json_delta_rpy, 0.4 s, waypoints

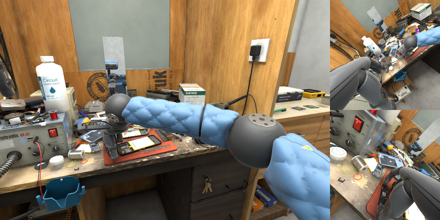R 808 -3 14, 4 3 -100, 99 14 4, 35, tips 17 12 113, 27 82 116, 6 45 64, -14 43 57. L 543 135 280, 0 0 -100, -100 0 0, 96, tips 17 13 122, 29 -106 123, 6 -107 125, -18 -107 121. Camera 300 -28 331, 90 -29 -33, -30 -95 0

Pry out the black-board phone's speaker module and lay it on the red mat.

{"right": {"position": {"x": 0.0, "y": -0.6, "z": 19.0}, "grip": 0.38, "thumb": {"thumb_x": 0.2, "thumb_y": -1.8, "thumb_z": 2.6}, "index": {"index_x": 0.0, "index_y": 2.0, "index_z": 2.8}, "middle": {"middle_x": 0.0, "middle_y": -0.4, "middle_z": 0.3}, "ring": {"ring_x": 0.2, "ring_y": -0.7, "ring_z": 0.7}}, "left": {"position": {"x": 0.1, "y": -0.1, "z": -0.2}}}
